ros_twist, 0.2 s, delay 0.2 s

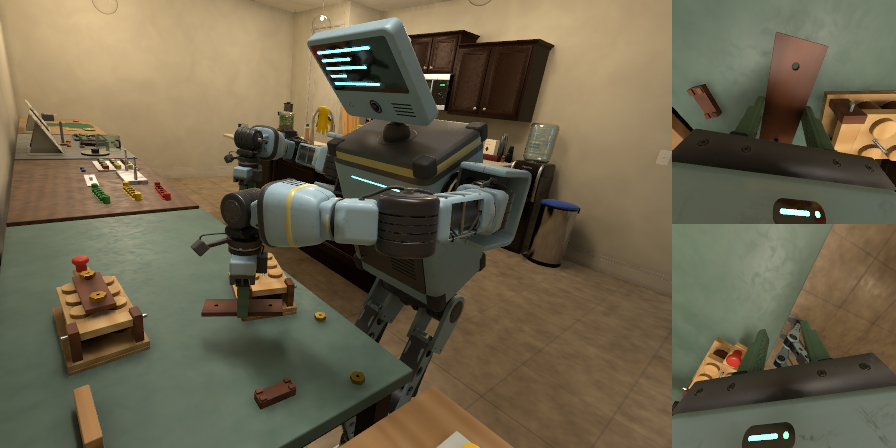R 271 -458 172, 0 0 -100, -82 -58 0, 45. L 520 15 101, 0 0 -100, -51 -86 0, 51. Base. Camera 831 620 512, -64 -71 -31, -76 64 10

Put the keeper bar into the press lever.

right_twist: {linear: {x: 0.000, y: 0.000, z: 0.000}, angular: {x: 0.00, y: 0.00, z: 0.00}}
right_gripper: {position: 0.045}
left_twist: {linear: {x: -0.073, y: -0.095, z: 0.033}, angular: {x: 0.00, y: -0.01, z: -0.68}}
left_gripper: {position: 0.041}
cmd_vel: {linear: {x: 0.000, y: 0.000}, angular: {z: 0.00}}
